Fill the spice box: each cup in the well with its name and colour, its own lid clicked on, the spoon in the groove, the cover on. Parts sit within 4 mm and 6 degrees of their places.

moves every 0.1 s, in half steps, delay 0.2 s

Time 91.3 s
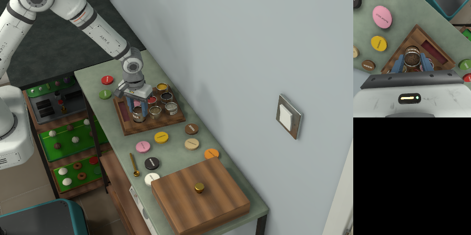C544 R457786555500600500411500546043e401654544

hold
hold
R500502500500500500515
hold
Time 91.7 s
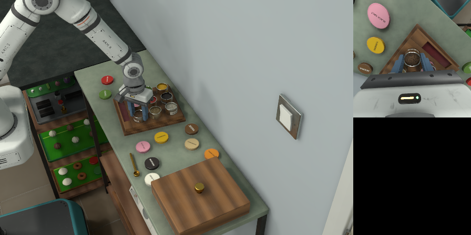C544 R457789555500600500411500546043e402655544

hold
hold
hold
hold
R498488499500500500505
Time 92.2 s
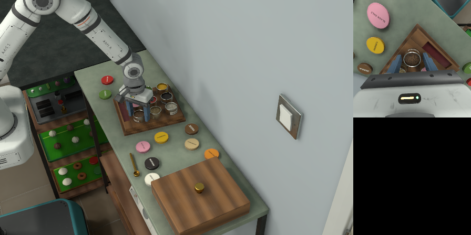C544 R457789555500600500411500546058e402655544

R501468498
R514456486
R534458466
R556474445
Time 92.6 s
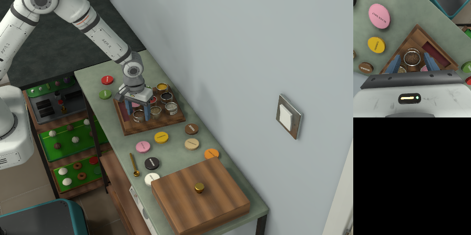C544 R457785555500600500411500546063e399652543

R572492432
R575512431
R568528437
R549538454
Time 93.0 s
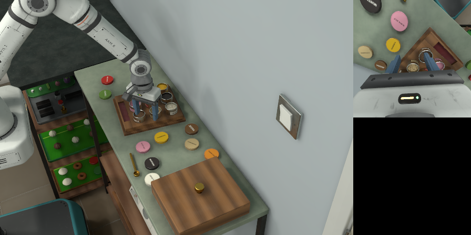C544 R468781544500600501411500546063e405656536

R527536475
R510528490498500499500
R502518497
R500510500
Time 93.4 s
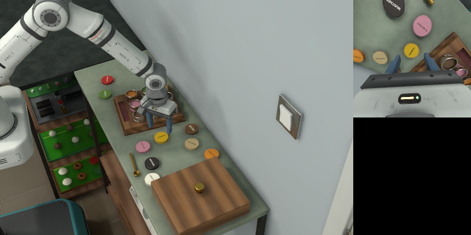C544 R477788536500600501411499546063e411663533

hold
hold
hold
hold
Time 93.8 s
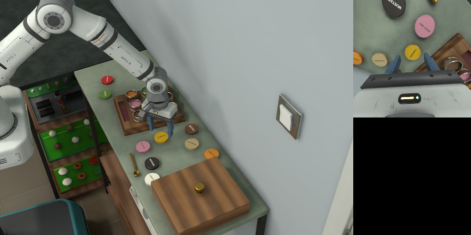C544 R477790536500600500411500546063e412664534

R497518500
R497534500
R497540500
R500530500
R499518502
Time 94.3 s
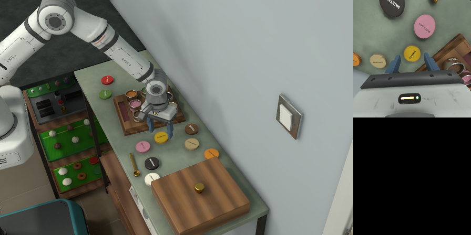C544 R477794536500600500411500546063e414666534

hold
hold
R500498500500500500474
hold
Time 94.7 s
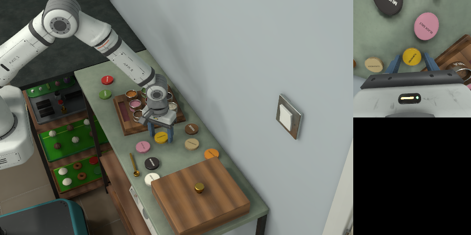C544 R477798536500600500411500546063e415668534

hold
hold
hold
hold
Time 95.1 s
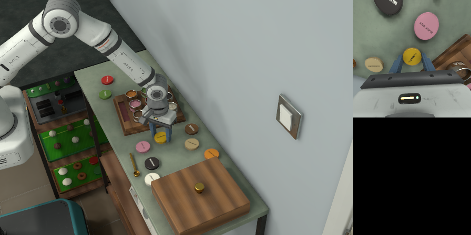C544 R477798536500600500411500546049e415668534

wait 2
R500478500
R499454504
R499424514501500498500
R497412526504500498500
R499414543507500498500
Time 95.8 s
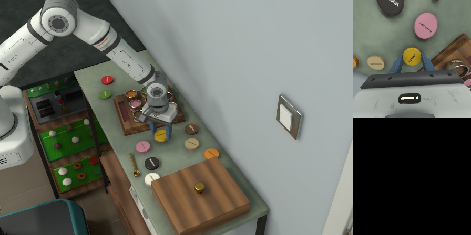C544 R477792537500600500411500546049e411663534

R500428558508500496500
R499448578508500496500
R500464594507500498500
R498480608507500498500
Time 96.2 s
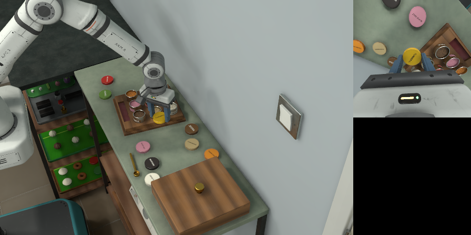C544 R477776546503600504411500546049e404655538

R501492615508500496500
R499498617508500496500
R499500617508500496500
R499502614508500496500
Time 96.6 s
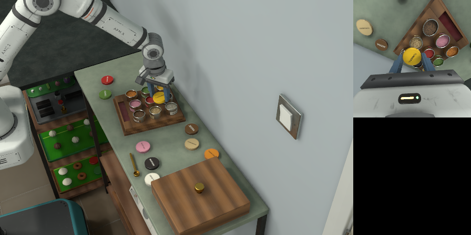C544 R477772568505600509412500547049e402656547

R499506604508500496500
R499510578
R500512548
R498512522
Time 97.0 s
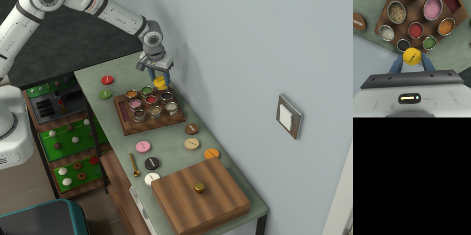C544 R477773590507599513412500547049e403659556

R501510506
hold
hold
hold
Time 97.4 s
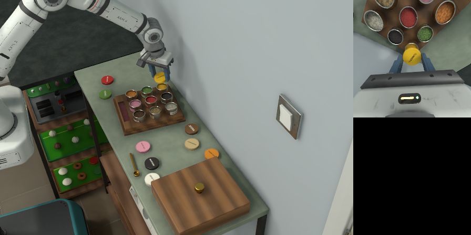C544 R477776594507599514412500547049e404660558

hold
R500526497
R498550496
R498552496
R501528498
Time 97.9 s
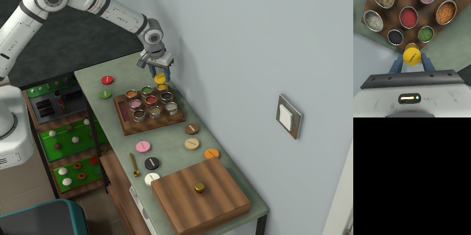C544 R477779594507599514412500547049e405663559

R500510503
R504504508
R504504508
R502506504
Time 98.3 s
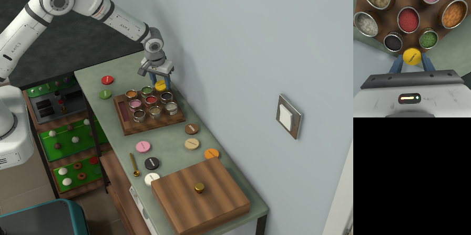C544 R477784594507599514412500547049e407665559

R500510500
R498514499
hold
hold
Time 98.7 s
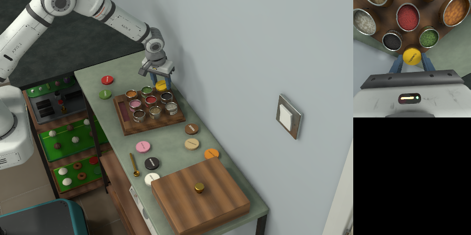C544 R477786594507599514412500547049e408666560

hold
R500506497500500500510
R500506497500500500508
hold
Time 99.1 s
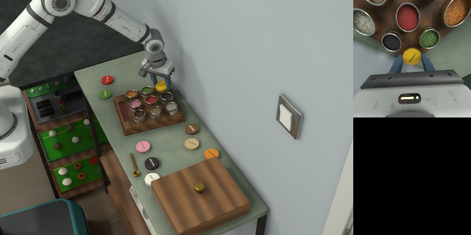C544 R477786594507599514412500547049e408666560

hold
R497492500496500502500
R497480500488500506500
R500476500483500509500
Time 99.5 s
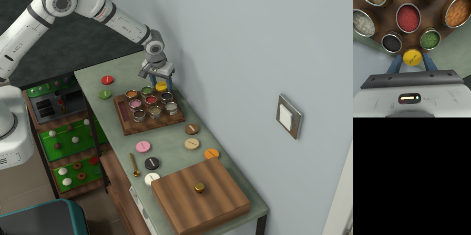C544 R477787594507599514412500547057e408666560

R501484498480500509500
R500494497484500508500
R500498500491500505500
hold
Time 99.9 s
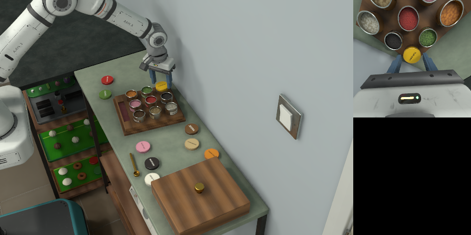C544 R477783594501600502411500547057e408668563

hold
R498500499500500500475
hold
hold
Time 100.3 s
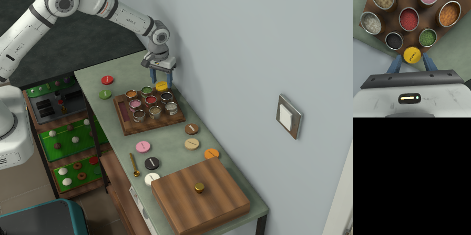C544 R477783594500600500411500547057e408668563

hold
hold
hold
hold
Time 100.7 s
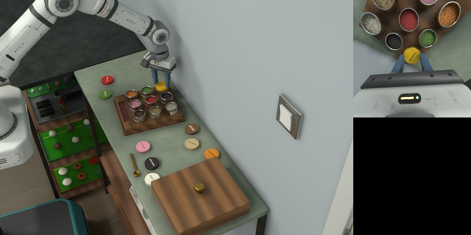C544 R477783594500600500411500547033e408668563

hold
R500504500
R500512500
R500514500
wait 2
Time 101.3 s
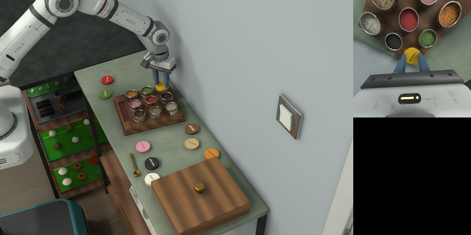C544 R477784594500600500411500547032e409669564

R502522501
R502534501
R500536500
hold
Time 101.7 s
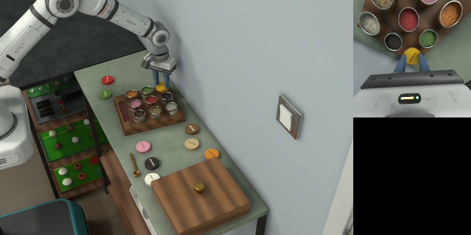C544 R477785594500600500411500547032e409670564

hold
R500540500
R502544501
hold
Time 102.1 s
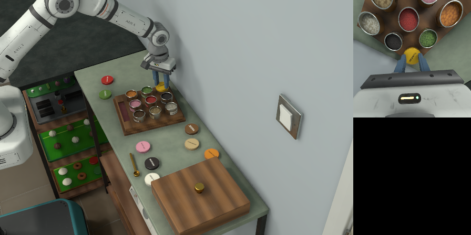C544 R477785594500600500411500547032e409670564

R502546501
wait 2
R500512500
R498482496500500500532
R494476472
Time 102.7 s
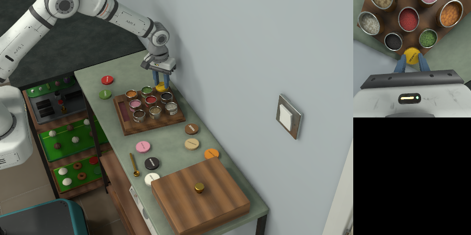C544 R477785594500600500411500547032e409670564

R487476446
R483490428
R484496424
R480498413
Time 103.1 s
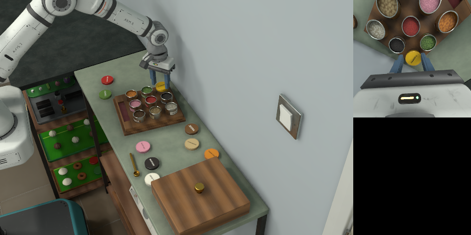C544 R475781587500600500412500547056e407664558

R475498396
R474500388
R475500386
R474500388
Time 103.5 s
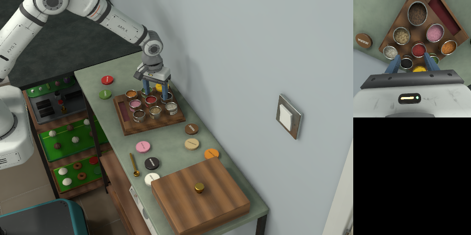C544 R471781568500600500411500547064e404658548

R474500388
R474504388
R474510391
R478520399
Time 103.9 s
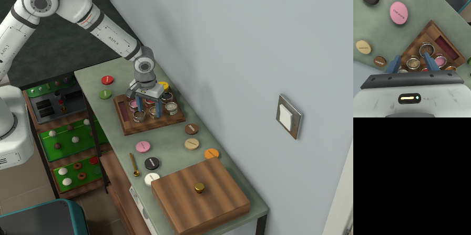C544 R466781546500600501412500547064e401653537

R481530414497500500500
R487538442
R494536472
R499526492
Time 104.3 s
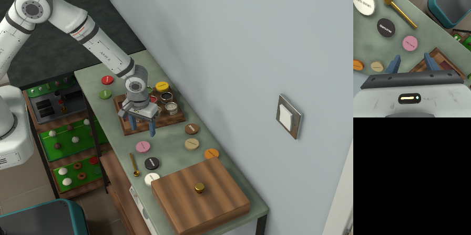C544 R462785527500600500412500547064e403654528

R498514499
R500506500
hold
R500500500
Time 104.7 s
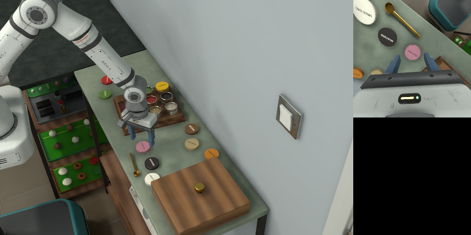C544 R461790525500600500412500547064e405656528

hold
hold
R500518500
R500536500
R499542502
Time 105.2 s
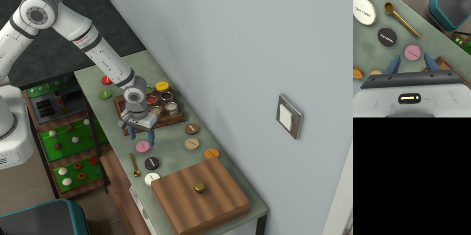C544 R461790525500600500412500547064e405656528

R500530500
R499516502
R500506500
hold
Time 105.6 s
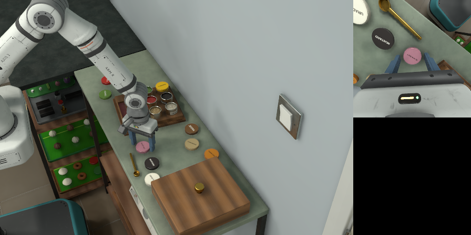C544 R461797525500600500412500547064e409660528

R500500500500500500473
hold
hold
hold
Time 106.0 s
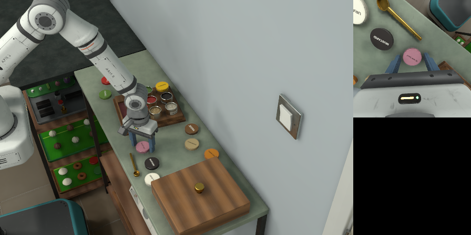C544 R461798525500600500412500547054e409660528

hold
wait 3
R500478500
R498454503
R496424515504500498500
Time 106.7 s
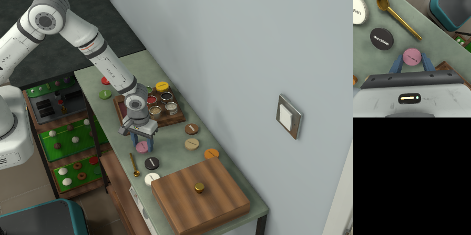C544 R461797525500600500412500547049e409660528

R492412527507500498500
R491412544508500496500
R488426560508500496500
R485448577508500496500
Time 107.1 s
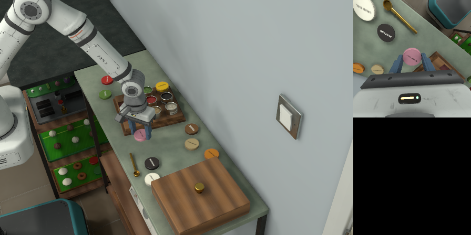C544 R460780530502600503412500547049e398650529

R482466590510500497500
R479482604510500497500
R479492611508500496500
R478500612509500495500
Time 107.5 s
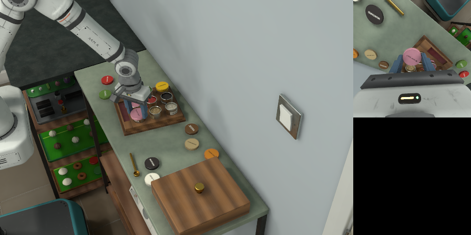C544 R457772547504600509412500547049e391645536

R479506604509500495500
R483510576
R490514548
R495514522
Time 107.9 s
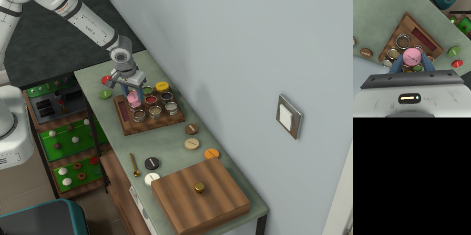C544 R453773567508599513412501547049e388644544

R499510507
hold
hold
R501500498
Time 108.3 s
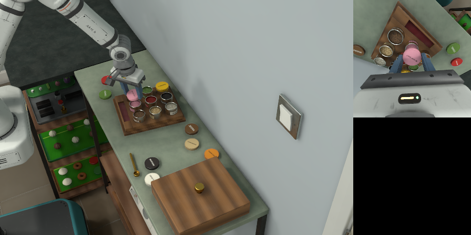C544 R452775570507599513412500547049e390645546

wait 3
R497526498
R498552496
R498552496
R501530498
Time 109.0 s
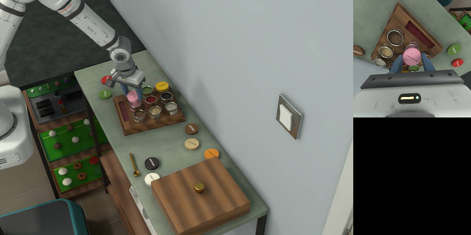C544 R452780570507599513412500547049e393648546

R501510506
R504504511
R504504508
R502506501
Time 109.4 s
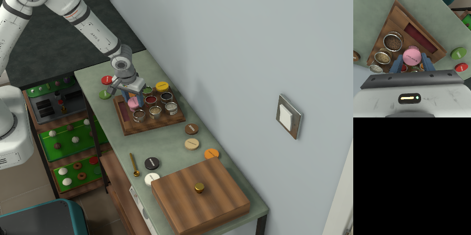C544 R453784571507599513412500547049e395650548

R501510498
R500514497
hold
hold
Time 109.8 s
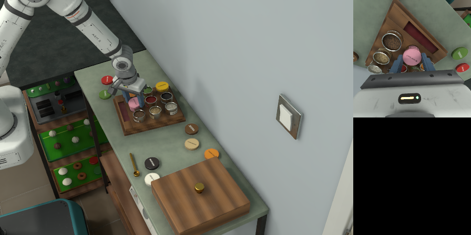C544 R453786571507599513412500547049e396651548

hold
R498506499500500500510
R498506499500500500508
hold
hold
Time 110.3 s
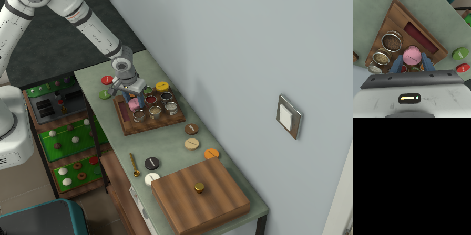C544 R453786570508599514412500547054e397651548

R500492500496500502500
R500478500489500507500
R500474500483498509500
R498482499480500509500
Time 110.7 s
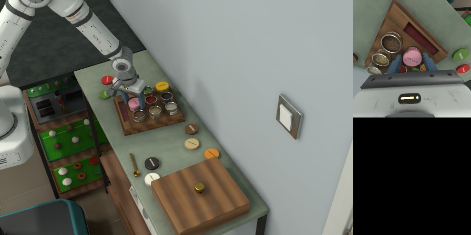C544 R453786570507599512412500547057e396651549

R498494499484500508500
R500498500491500505500
hold
hold
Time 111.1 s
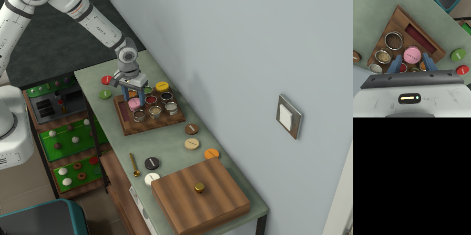C544 R452783570500600500411500547057e396651551

R498500499500500500475
hold
hold
R500500500
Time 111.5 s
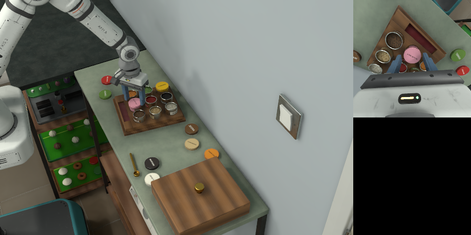C544 R452783570500600500411500546052e396651551

hold
hold
R500502500
R500508500
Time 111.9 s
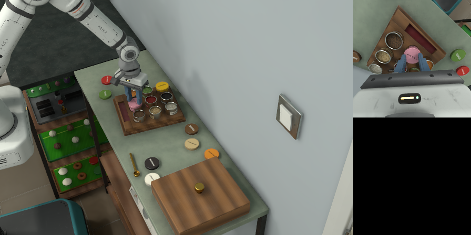C544 R452783570500600500411500546032e396651551

R500510500
hold
hold
hold
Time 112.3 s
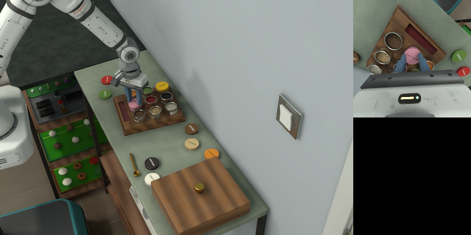C544 R452784570500600500411500546032e397652551

R500520500
R500534500
R500534500
R500534500
hold
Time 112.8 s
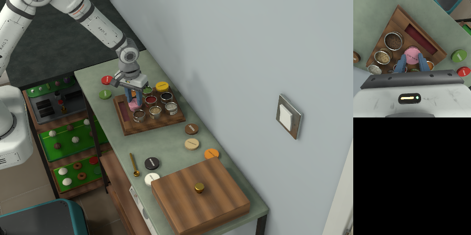C544 R452784570501600500411500546032e397652552

R500534500
hold
R500518500
R500492500
R513478493500500500532
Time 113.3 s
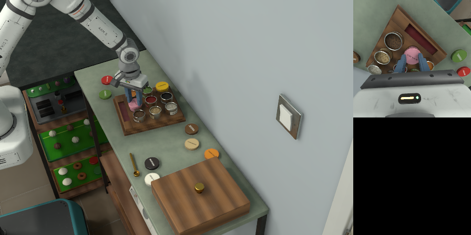C544 R452784570500600500411500546032e397652552

R536476483501500498500
R555484472502500497500
R566494471
R573496466504500498500
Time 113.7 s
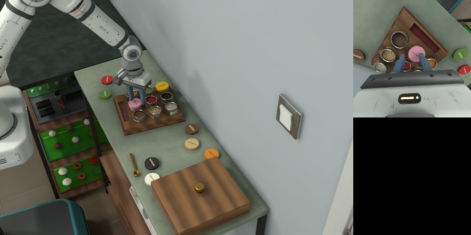C544 R459781567501600501411500546048e398652549

R586496459504500498500
R597500452505500497500
R601500453505500497500
R601502453505500497500
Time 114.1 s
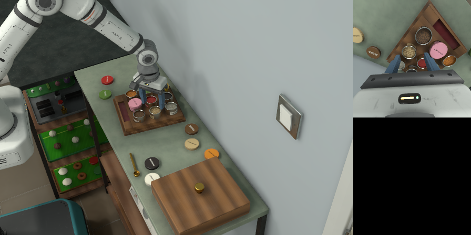C544 R475780559502600504411500546064e406658544

R601504453505500497500
R596516456505500497500
R587528461505500497500
R564538471
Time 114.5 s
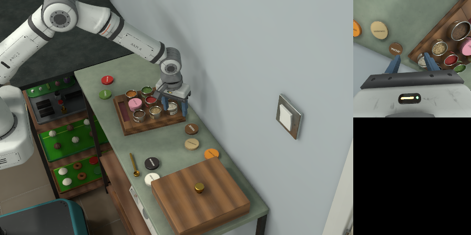C544 R495782550503600508411499546064e416670538

R538538481
R513530493
R503518500500500497500
hold
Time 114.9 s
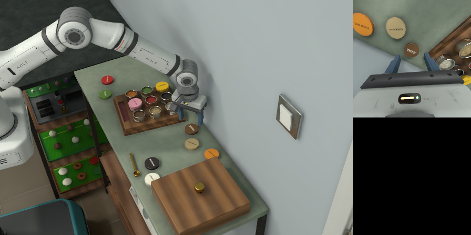C544 R504789546504600509411499546064e423680536

R500502500
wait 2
R498518499
R498536499
R498542499
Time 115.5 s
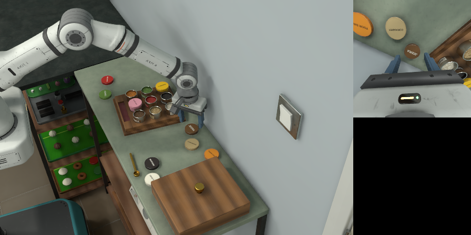C544 R504790546505599509411500546064e423680536

R501532498
R500516500
hold
hold
